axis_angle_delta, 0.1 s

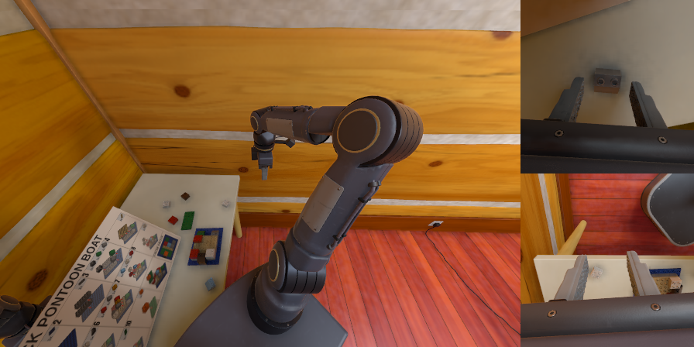R 362 -379 1034, 0 0 -100, -78 63 0, 43. L 478 390 780, 0 0 -100, -43 90 0, 52. Base. Camera 31 -54 1525, 50 -46 -73, -68 -74 0

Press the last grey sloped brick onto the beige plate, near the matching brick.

right position: 0.0 0.0 0.0
left position: 0.1 0.0 -1.7; rotation: -0.32 -0.78 -0.54 0.2
base: 0.0 0.0 0.0
